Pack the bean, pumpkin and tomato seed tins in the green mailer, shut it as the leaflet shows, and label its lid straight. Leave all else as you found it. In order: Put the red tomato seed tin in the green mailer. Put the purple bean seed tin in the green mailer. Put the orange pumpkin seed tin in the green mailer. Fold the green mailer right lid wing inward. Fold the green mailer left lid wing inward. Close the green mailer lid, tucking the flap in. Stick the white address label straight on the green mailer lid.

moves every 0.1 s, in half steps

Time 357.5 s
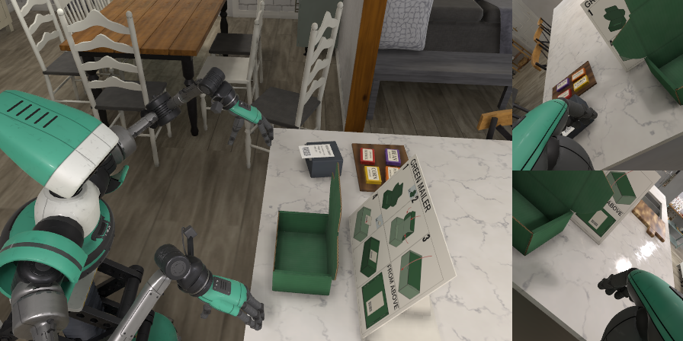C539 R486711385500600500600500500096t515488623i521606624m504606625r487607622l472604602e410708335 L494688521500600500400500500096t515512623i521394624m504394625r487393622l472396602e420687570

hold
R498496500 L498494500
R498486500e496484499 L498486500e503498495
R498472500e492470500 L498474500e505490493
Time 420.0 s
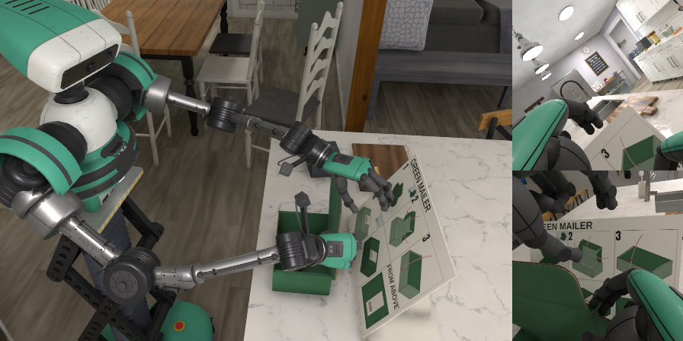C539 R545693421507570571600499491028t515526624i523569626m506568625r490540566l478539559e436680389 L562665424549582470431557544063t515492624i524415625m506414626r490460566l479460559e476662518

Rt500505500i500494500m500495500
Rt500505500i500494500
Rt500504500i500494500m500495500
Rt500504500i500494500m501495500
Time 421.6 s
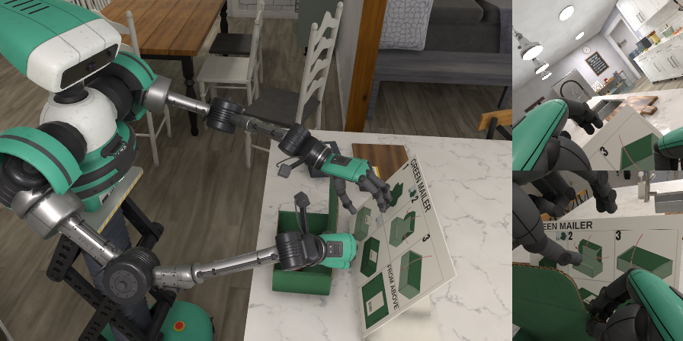C539 R545693421507571570600499491000t516540623i524552625m505551624r490540562l479539556e436680389 L561666424549582470431557544063t515492624i524415625m506414626r490460566l479460559e476663519

R500504500r500500497l500500498
R496506500498500496500r500500497l500500498 L485500500
R489506501498500492500 L464498503
R482506499499500487500t503533482m500485492r500501497l500501498 L449498504e496514530
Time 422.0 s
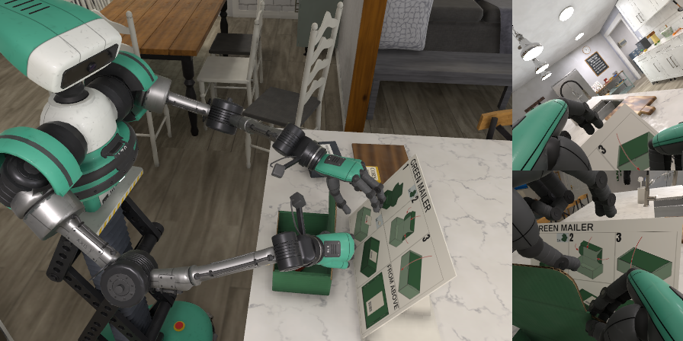C539 R544694421510571570599495491000t516540623i523552625m505551624r490540559l479539553e435682389 L556666425549582469431558544063t515492624i524415625m506414626r490460566l479460559e476665521

R480508500498500486500 L445496505
R484508499499500487500 L444502504
R491506500m499486491r500501499l500501499 L447508505
R495506498500500496500 L450516505
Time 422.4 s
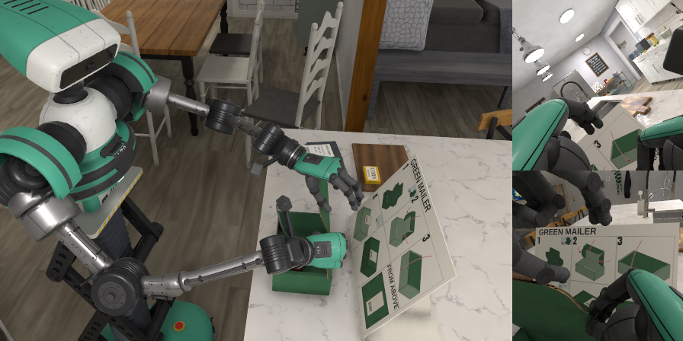C539 R541694422515570570599487491000t516539624i523551625m505551624r490541557l478541552e430687387 L545666426549582469431558543060t514489624i524415625m506414626r490460566l479460559e475668526

L454526510t501503500
R499504498499500498500t502534482m500487492r499501499l500501499 L467524509t501505500
R501504497 L485516507t501506500
Lt500507500
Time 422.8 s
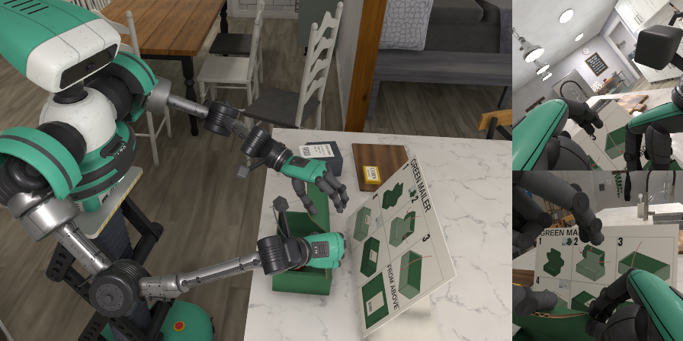C539 R540694422517570570599486491000t516539624i523551625m506551624r490542556l478542551e429688387 L539669427549582469431558544059t516489625i524415625m506414626r490460566l479460559e473672530

hold
Lt499507500
L499508503t499508500
L488522508
L481536511t499509499
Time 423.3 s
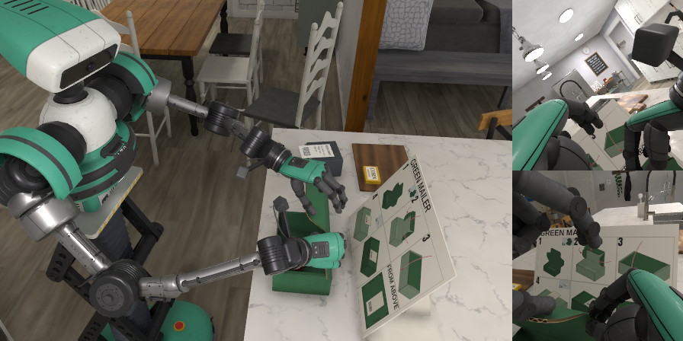C539 R541694422517570570599486491000t516539624i523551625m506551624r490542556l478542551e429688387 L538671428549582469431558544059t516488625i524415625m506414626r490460566l479460559e472673531

R507502497499500503500 L486546513
R510500498500500504500 L493546510499500498500t498510499
R514498496500500509500 L503546507494500492500t497511499
R516496497501500511500 L509546505492500486500t497512499
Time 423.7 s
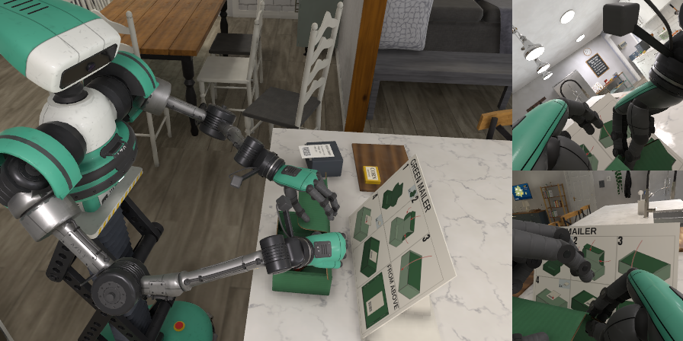C539 R541694422514570570599489491000t515539624i523551625m506551624r490542556l478542551e430686387 L535678430551580468432560542060t516490624i524415625m506414626r490460566l479460559e469679534

R518498496501500513500 L517544503490500483500e477532513
R519498498501500513500 L521540502489500481500
R514498498500500513500 L525536502490500483500
R511498499500500509500t501534481m499488493r500501500 L522530501492500486500
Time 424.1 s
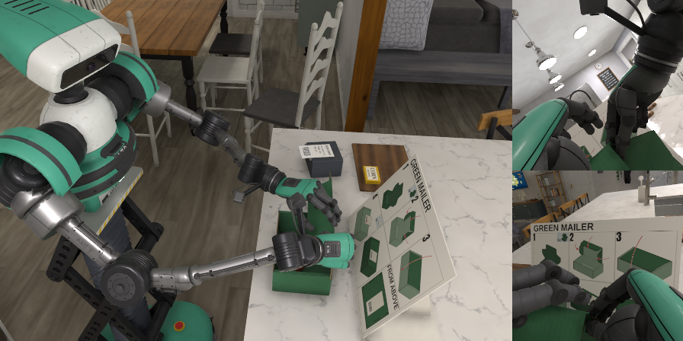C539 R545693421508571570600498491000t515539624i523551625m506551624r490542556l478542551e435681389 L539685430560570462440571537067t514496624i524415625m506414626r490460566l479460559e464685536

R506500499500500504500 Lt500503500
Lt500501501
Lt500499501
Lt500498501
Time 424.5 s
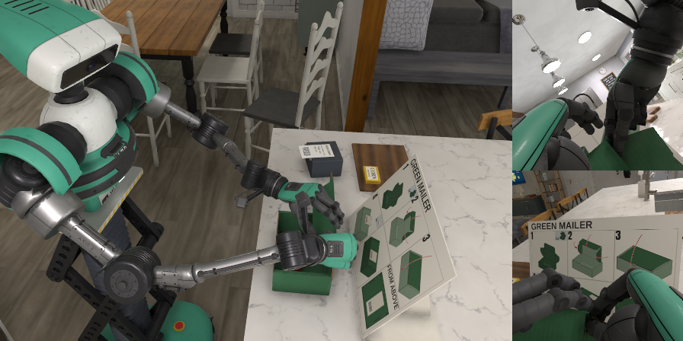C539 R545693421507571570600500491000t515540624i523551625m507551624r490543556l478542551e437680389 L540687430562568461442573536068t514498624i524415625m506414626r490460566l479460559e463687535

L500498500503500501500t500497500
R497498499499500498500 L493484499505500506500t501496500
R496496500500500496500 L488464499508500514500t501496500
L490444498511500519500t500496500
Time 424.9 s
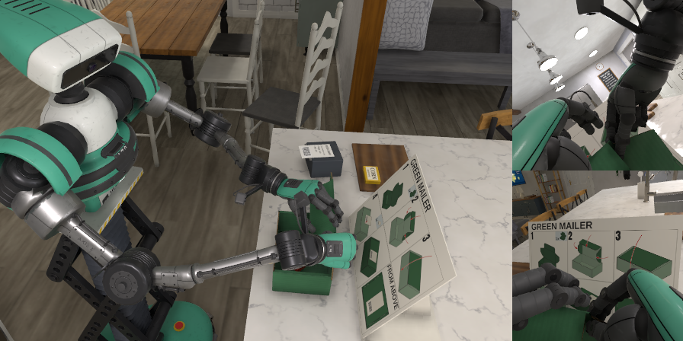C539 R545693421508571570600499490000t515540623i523551625m507551624r490543556l478542551e436681389 L539684430559572463439569538066t515495624i524415625m506414626r490460566l479460559e465684535

L499432494514502520500t500496500
L514428492512502517500e541434479
Rt500521491i498488495m498492496 L521430493508500512500t500496500i500504500m500505500
Rt500504499i500498499m500499499 L514434496503496507500t500492500i500510500m500510500
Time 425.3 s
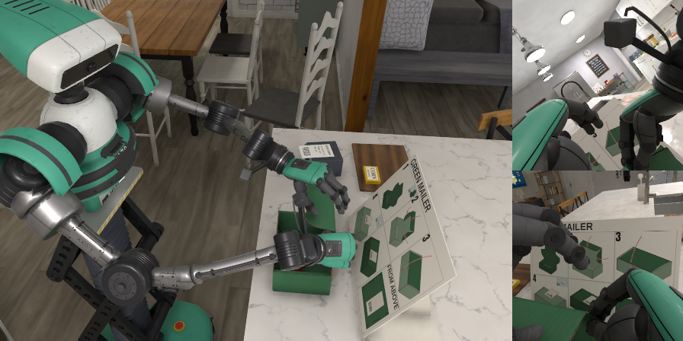C539 R545693421508571570600498490000t515540624i523551625m507551624r490543556l478542551e436681389 L541671429549581469431558543061t515491624i524415625m506415626r490460566l479460559e473672532

Rt500499500i499501500m500501500 L505446496498490505500t500488500i500512500m500512500
Rt500499500i499502500m501501500 L501468493491480504500t500489500i500512500m500512500
Rt499499500i499502500m500502500 L499488489485470507500t500490500i499506500m500506500
Rt500498500i500502500m500502500 L501498488483460510500t500497500i499505500m500505500
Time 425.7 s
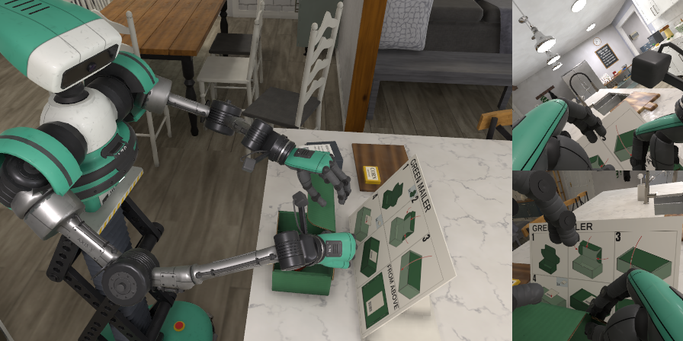C539 R545693421508571570600498491002t515537624i523554626m508554625r490543556l478542551e436681389 L542663428550582471424557531034t515478625i524429626m506430626r490460566l479460559e474670525

R499500494497500499500t500493500i500509500m500509500r500499502l500499502 L503494492482454513500t500497500
R498506477491500500500t500489500i500512500m500512500r500499504l500499503 L500486500479450512500t500497499i500504499m500504499r500500499e496494443
R495510460486500502500t500492500m499510500r500497505l501498506 L497476512478450510500t500499500i500501500m500500499r499500500
R494510454484500503500t500496500i501505500r500499506l501499504 L494468529476450511500t500499500r499500500
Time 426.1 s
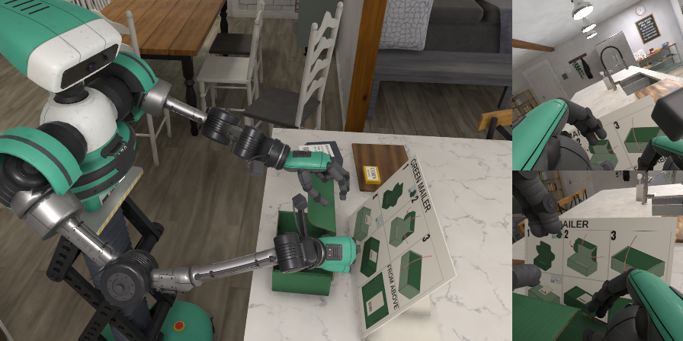C539 R544694417508574566600498491022t515528624i523565626m507565625r490541560l478540554e435680387 L542661428551582476415552495027t515474624i523433625m506433625r490460566l479460559e473669514

R495508456483502501500r500500504l500500503 L491458548475452512500r500500501
R496510458483502501500r500501503l500500502 L490448570473456513500
R498508466486500502500r500500502 L489444591473462513500
R499504483r500500502 L489448611473472513500e508500541
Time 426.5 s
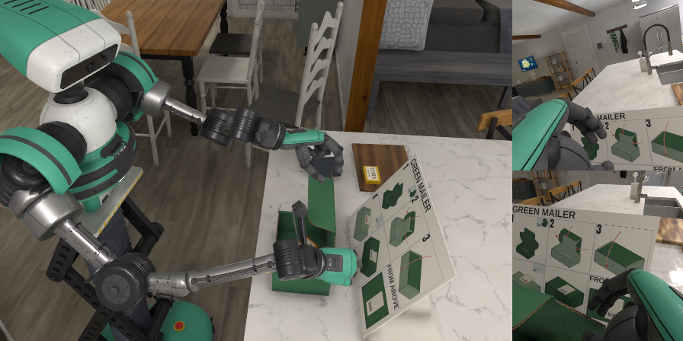C539 R544696408507581558600498491024t515527624i524566626m507566625r490541564l478540558e435678384 L540651441551582476417540460028t515475624i523432626m506431625r490460566l479460559e473668512

R500500496497500499500l501500501 L492458622475484513500e505510564
Rr500500501 L498474631478496514500e497522580
L504496633481510515500e487536592
Rl500499501 L513522628483522515500e472548601
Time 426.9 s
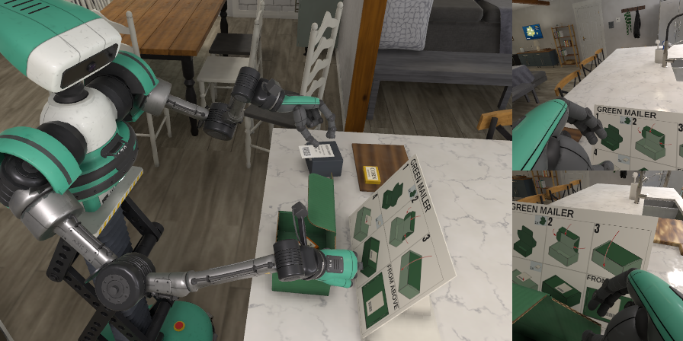C539 R544696407507582557600498491024t515527624i524566626m507566625r490541566l479540559e435678384 L539646466544582464416524451028t515475624i523432626m506431625r490460567l479460559e473673527

L521550618487532515500e458554601
L529572601489540514500e448550592
L534590583492542512500
L540602563494544511500
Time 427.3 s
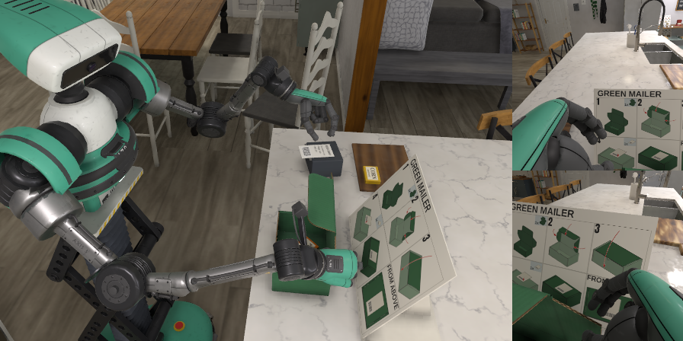C539 R544696407507582557600497491024t515527624i524566626m507566625r490541566l478539559e435678384 L544660487524582448404511474028t515475624i523432626m506431625r490460567l479460559e463683546

L541608547496542511500
L538604535498538510500
L532590527499532507500
L524570520500526504500
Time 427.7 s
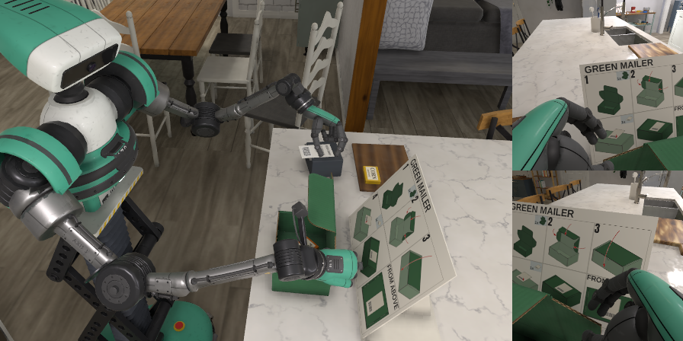C539 R544697407507582557600498491024t515527624i524566626m507566625r490541566l478539559e435678384 L551681495502582443400503502028t515475624i523432626m506431625r490460567l479460559e458686551

L517548514499516503500
L508522507500508500500
L502506499
L499500498
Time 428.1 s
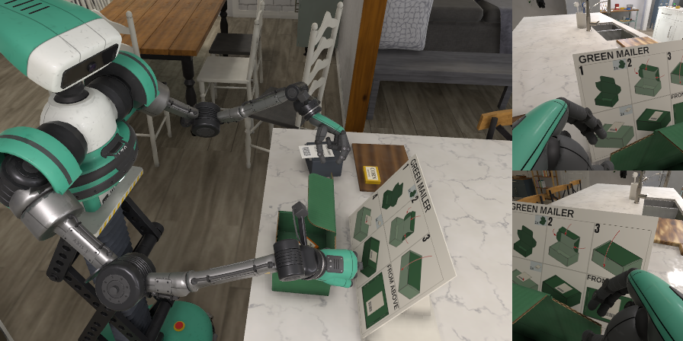C539 R544696407507582557600498491024t515527624i524566626m507566625r490541566l478539559e435678384 L553687497496582442401503510028t515475624i523432626m506431625r490460567l479460559e458686551

hold
hold
R499502503 L499516489
R498504505 L501530478
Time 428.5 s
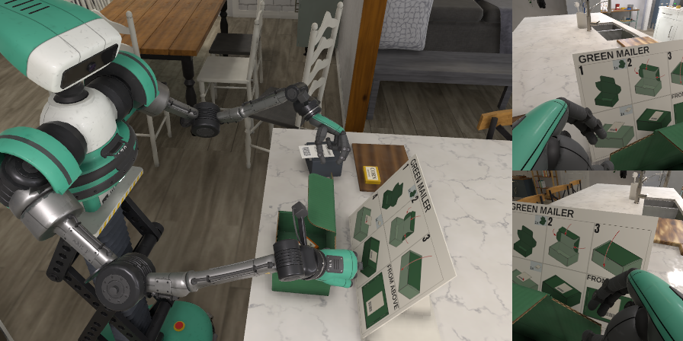C539 R544697407507582557600498491024t515527624i524566626m507566625r490541566l478539559e435678384 L553688496497582443400503510028t515475624i523432626m506431625r490460567l479460559e458687551

R498506505 L500538471
R497506503 L501534473
R497506503 L498532477
R497504503 L498526481
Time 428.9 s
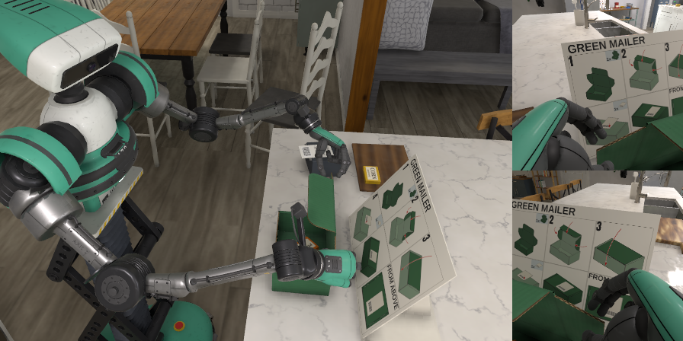C539 R543698408507582557600498491024t515527624i524566626m507566625r490541566l478539559e434679384 L553696490496582443401503510028t515475624i523432626m506431625r490460567l479460559e457689548

L499516489
hold
hold
Rt500502501i500496500m500498501 Lt500497500i500503500m500502501
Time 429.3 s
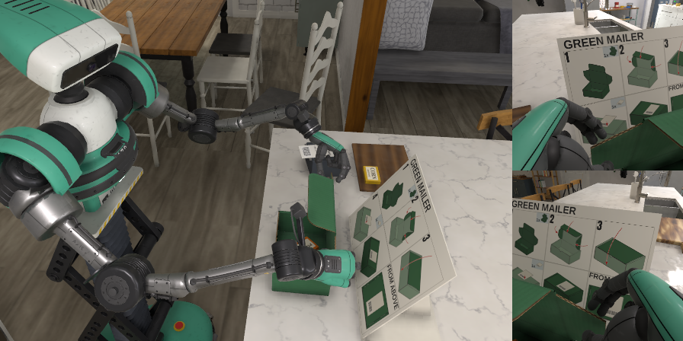C539 R543698408507582557600498491024t515527624i524566626m507566625r490541566l478539559e434679384 L553698489497582443400503510028t515474624i523432626m506431625r490460567l479460559e456690547

Rt500504501i500494500m500496501 Lt500495500i500505500m500504501
Rt500505500i500494500m500495500 Li500506500m500505500
Rt500507500i500494500m500494500 Lt500496500i500506500m500506500
Rt500507500i500494500m500494500 Lt500496500i500506500m500506500
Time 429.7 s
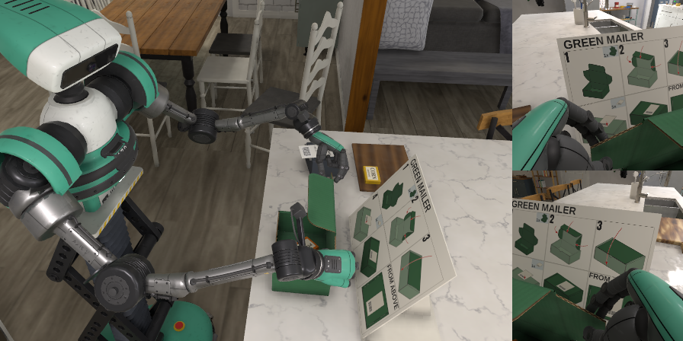C539 R543698408507582557600498491011t515533625i524559626m507560626r490541566l478539559e434679384 L553698489497582443400503510016t515469624i523439626m506438626r490460567l479460559e456690547

Rt500506500i500494500m500495500 Lt500496500i500506500m500505500
Rt500506500i500493500m500494500 Lt500496500i500506500m500506500
Rt500506500m500494500 Lt499496500i500506500m500506500
Ri499498499m500494500 Lt499496500i500506500m500506500
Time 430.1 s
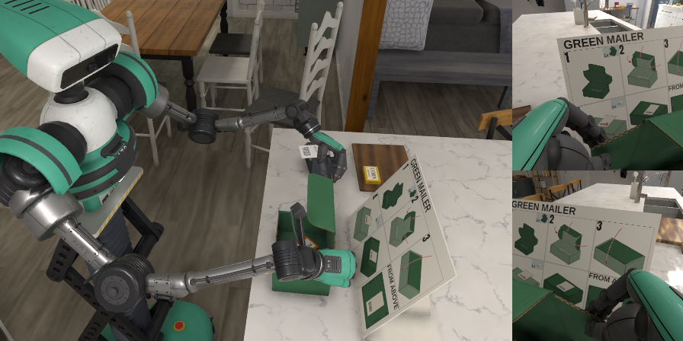C539 R543698408507582557600497491000t515538626i525553627m507553626r490541566l478539559e434679384 L553698489497582443400503510004t515464624i524446626m506445626r490460567l479460559e456690547

Rt501512495i498493497m499496497r500500499l501500499 Lt500495500m500506499
Rt502523490i497489495m499493495r500500497l501500497 Lt500495500i500501499
Rt504532484i496486493m499490492 Lt501494498i499505498m500503498r500500499
Rt504531485i496487494m499490494r500500497l501500497 Lt502483493i498510496m499507496r500500497l500500498
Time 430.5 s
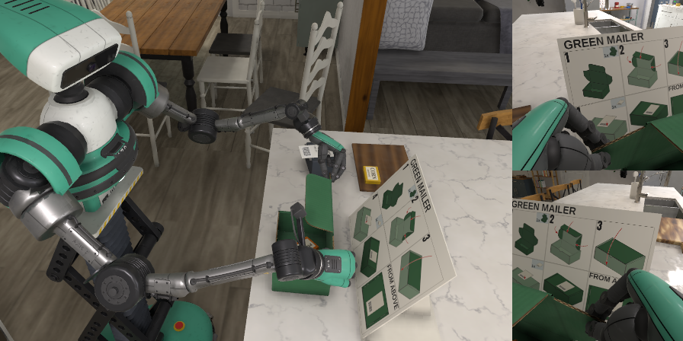C539 R543698408507582557600498491000t515539625i523551626m507552624r490540563l479539557e434679384 L553698489497582443400503510000t515463625i523450626m507448625r490460566l479460559e456690547

R500500500499500498500r500500497l501501497 Lt503473487i497513494m499511493
Rt504529486 Lt504471486m499511493r500500497l501500497
Ri497486493r500500497l500500498 Lm498510494r500500497
Rl500500498 Lt503472487m497509495r500500497l501499498
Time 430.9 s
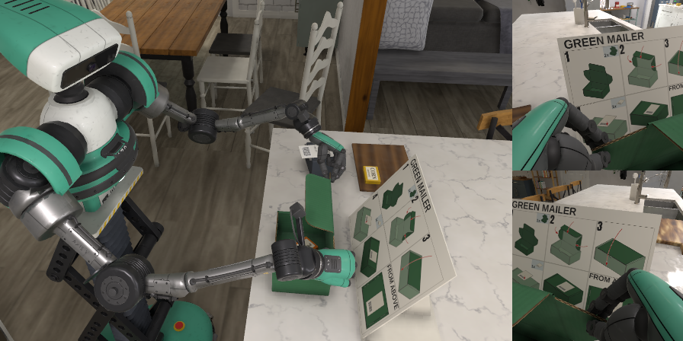C539 R543698408508582557600497491000t515540624i523552626m506553625r490540560l479540554e434679384 L553698489497582443400503509000t516462624i526451625m506449624r490460562l479460556e456690547

Rr500501497 Lt503472487m497510494r500500497l500500498
Lr500500497l500500498
Rr500501498l500501499
Li493513494r500499497l500499498
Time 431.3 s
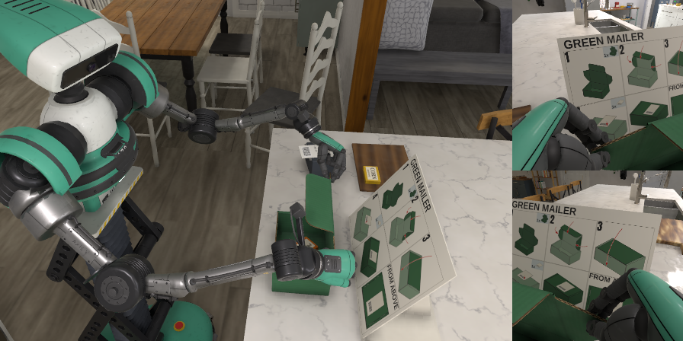C539 R543698408508582557600497491000t515541624i523552626m506553625r490541557l479540552e434679384 L553698489497582443400503509000t515462624i526451625m505449624r490460559l479460554e456690547

hold
Rr499501499l500501499 L498498501
Lr500499499l500499499
hold
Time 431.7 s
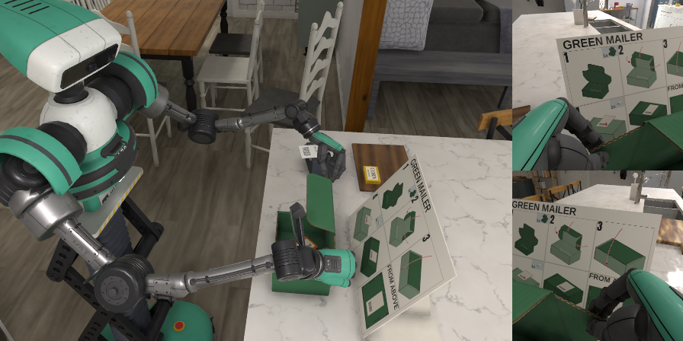C539 R543698408508582557600497491000t515541624i523553626m506553625r490542556l478541551e434679384 L552698489497582442401503510000t514462624i518449625m504449624r490459557l478459552e456690547

hold
R493500499500510500500 L495500503500488500500r499499499l500500499
R486500502503522501500 L487500501500476500500
R479500503503532501500 L478500501500466500500
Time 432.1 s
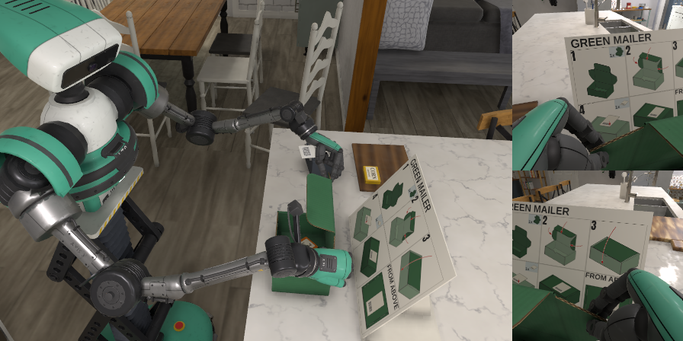C539 R542698409513582556598497480000t515541624i523553626m506553625r490542556l478541551e431682383 L551698489503582442400503499000t514462624i518450625m504449624r490458556l478458551e454692548

R476500505503538501500 L476500500500460500500t504473487i501515493r500499499
R475500507502544499500 L474502496498456501500
R475500512503546501500 L475502494498456501500i500513494m501511494r500499500
R476500515504544500500 L475500489498456501500t503473488i496510496m501512494
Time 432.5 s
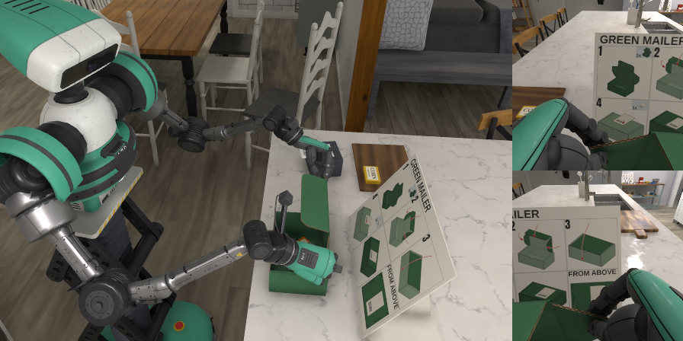C539 R537698409531582549587497451000t513541624i523552625m506555625r490542556l478541551e424689383 L547698489521581445405503468000t514461624i526452625m507447625r490457556l478458551e448698546

R478500519505544502500e487524519 L475500485499454503500
R480500524506544504500t506526488m499485493r500501499e496520526 L476500480495454504500
R482500528506544504500 L477500478494456505500t505476489i496512495m495515492
R484500532510544507500 L477502473493458508500t506476489i497513494
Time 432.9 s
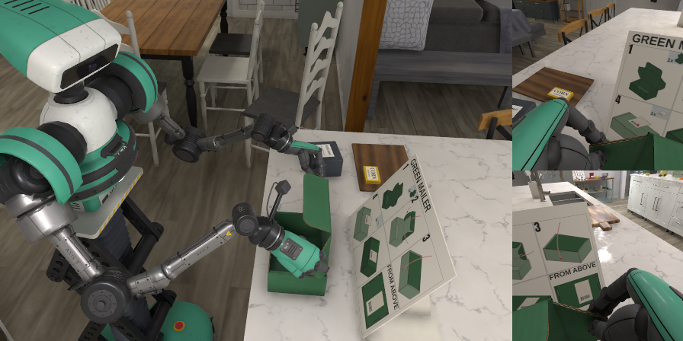C539 R534698412544581539566500425000t513542624i523553626m505555625r490543556l478542551e422694387 L543698487536580453421499439000t512459623i522449626m509446626r490457556l478458551e445702538

R485502533512542508500 L478502471491458509500
R487502534517540508500e519504542 L481504467487458510500e517494459
R492504535519540509500t505527487i497484493m500489494e522498538 L484504465485460511500e526486475
R494504536521540508500e525498546 L488504464483460512500e524486465
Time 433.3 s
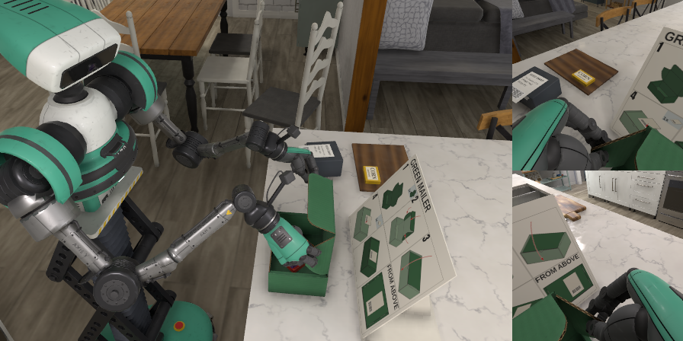C539 R531698417552579533540512409000t515540624i525553626m506552624r490543556l478542551e425695395 L539697482545579458444488418000t514460624i526449626m509448625r490457556l478458551e447701530

R495504537521538508500e523500551 L488504464481462511500
R496502539520534506500 L490504463480464509500t505474488
R498502538519532502500t502529486i493485493m499491495 L493504466483468506500
R501502535516524501500 L495504469486476504500
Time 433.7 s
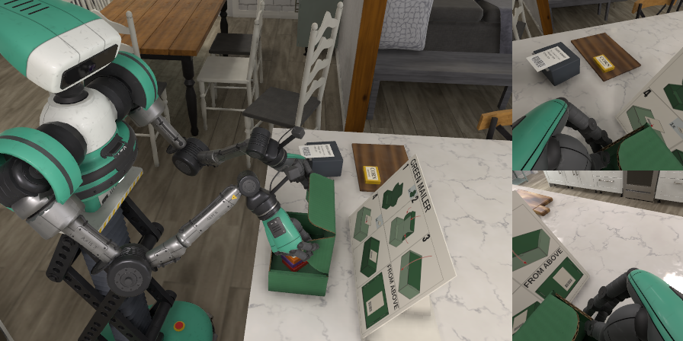C539 R530699422559576528514524404000t517539625i525554626m506553624r490543556l478542551e429695405 L537698477552576461468475409000t515462624i526449626m509448625r490457556l478458551e449701519

R501502530513516499500 L495504474489484501500
R493510523507506492500 L490510483492492493500
R482518517503500483500 L479520488494500483500
R470528516501496473500i495482492 L470528492495504474500t505472487
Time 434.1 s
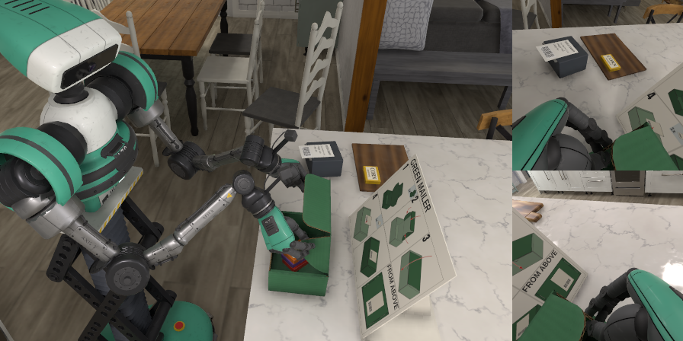C539 R528700424567570525509525404000t516540624i524555626m506555624r490543556l478541551e426698408 L535699476562569462473474407000t516462624i526449626m509447625r490457556l478458551e445703517

R465536516499494465500 L464536493496506467500
R467542515500494462500 L465542492496506462500e430534559
R470546512500494462500t502528486i503481492m499489496 L468546493496506462500e434526561
R474550510500494462500e419526471 L471550494494506463500e438518557
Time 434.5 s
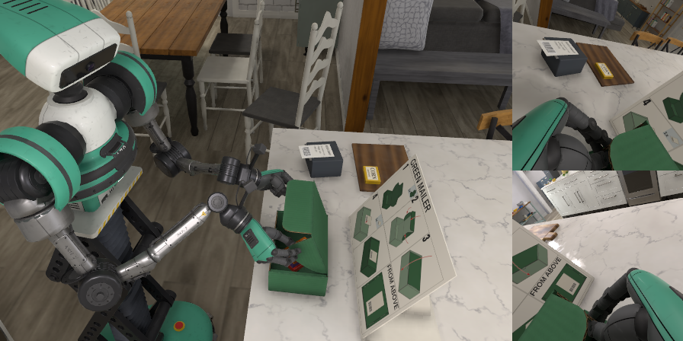C539 R521706425583550524516519403000t517540624i521554626m506555624r490543556l478542551e410707403 L528705476578549461466480408000t516462624i526448626m509447625r490457556l478458551e432709528

R477554508500494462500e427520474 L475552494494506463500e442514551
R482550508500494462500t498528487i497483493e436514481 L480552494497506464500e454508543
R484548509500494467500e448510488 L485552496497506469500e466504536
R491540509500496471500e464506494 L489544496497504475500e479500525
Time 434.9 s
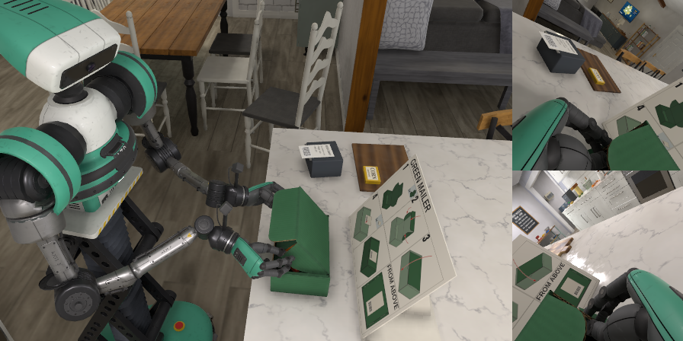C539 R517715425593528524521513403000t519540624i526554626m505554625r490543556l478542551e396710399 L524713477587526459461487409000t516462624i526448626m509447625r490457556l478458551e422711537

R495530509500496480500t496528487i495485494 L492534497498504481500e486500517
R499518507499494489500 L497522495
Lt506472487i493515493
hold
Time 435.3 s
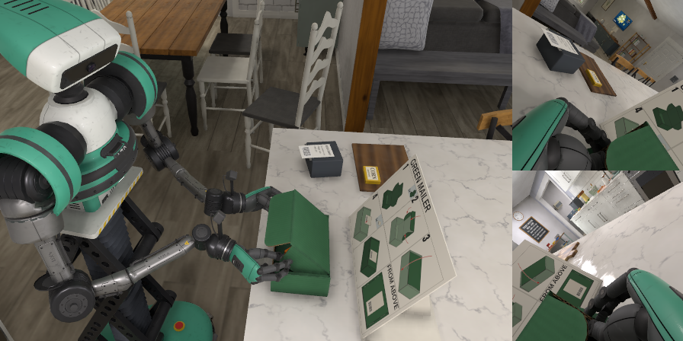C539 R516717425595521524522511403000t518540624i525554626m505555625r490543556l478542551e393710399 L523716477589520459461489409000t516462624i521448626m509447625r490457556l478458551e420711539

hold
Rt495528486i495484493
hold
R503502503498494501500 L501506502503506503500t503484494i502511496m498508496
R502502490494490501500 L502506514507510501500t500498500i500501500m500501500
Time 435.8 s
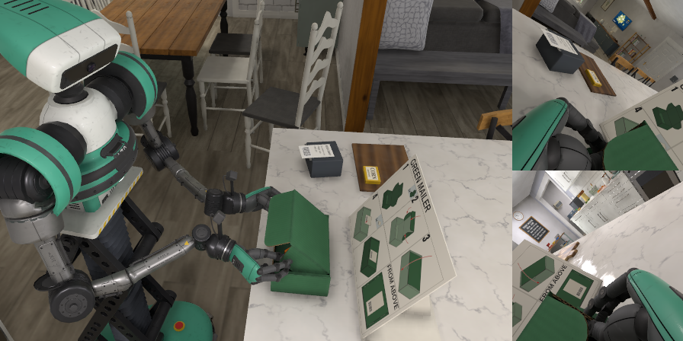C539 R516717425595521524523510403000t517540624i525553626m505555625r490543556l478542551e393710398 L523716477589520459460490409000t515462624i519448626m508448625r490457556l478458551e420711539

R501502484492490502500 L505506520507512501500t500501500i499499500m500499500
R501500488 L503504512505508502500t500501500i498499500m500498500
Ri495487494 Lt500500499i499497500m500497500
L501502502t499499499i499496500m501496500
